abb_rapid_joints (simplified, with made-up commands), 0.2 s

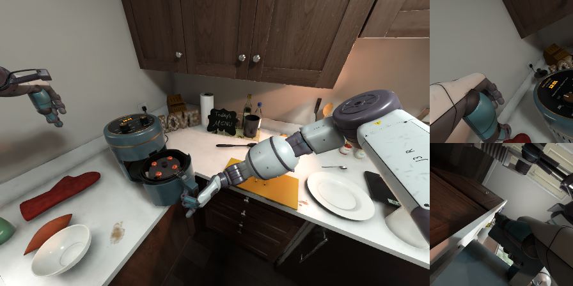R joints 106 24 -138 102 -144 -53 119, 506 146 1031, 22 98 -1, -97 22 -7, 0, tips 84 120 94, 31 57 106, 9 42 99. L joints 15 108 4 120 61 -66 72, 600 549 1330, 21 13 -97, -82 -51 -25, 49, tips 22 -23 153, 30 -93 154, 6 -93 154. Torso joints 551. Base. Head 0 36. Camera 140 0 1547, 81 0 -59, 0 -100 0
T_ROB_R: MoveAbsJ [106.4,24.4,-137.5,101.7,-143.7,-53.4,119.3], v10, fine, tool0;
T_ROB_R: g_MoveTo 0.0;
T_ROB_R: Set_thumb [83.8,120.3,94.5];
T_ROB_R: Set_index [30.9,56.6,106.1];
T_ROB_R: Set_middle [9.0,42.2,98.5];
T_ROB_L: MoveAbsJ [15.1,108.2,3.9,119.6,61.4,-66.4,72.5], v10, fine, tool0;
T_ROB_L: g_MoveTo 49.4;
T_ROB_L: Set_thumb [21.5,-23.2,152.9];
T_ROB_L: Set_index [29.7,-93.1,154.2];
T_ROB_L: Set_middle [6.0,-92.9,154.5];
Set_torso [551.3];
Set_base [0.0,0.0,0.0];
Set_head [0.0,36.0];

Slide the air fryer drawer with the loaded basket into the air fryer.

T_ROB_R: MoveAbsJ [104.7,21.8,-135.5,97.5,-143.4,-54.1,117.9], v100, fine, tool0;
T_ROB_R: Set_thumb [87.7,115.3,98.5];
T_ROB_R: Set_index [31.0,57.3,103.9];
T_ROB_R: Set_middle [8.4,44.4,83.7];
T_ROB_L: MoveAbsJ [14.5,108.0,4.0,119.0,61.4,-65.8,72.2], v40, fine, tool0;
T_ROB_L: g_MoveTo 49.1;
T_ROB_L: Set_thumb [21.7,-23.1,152.9];
T_ROB_L: Set_index [29.6,-93.1,154.2];
T_ROB_L: Set_middle [6.0,-93.0,155.0];
Set_base [-0.1,-0.1,0.0];
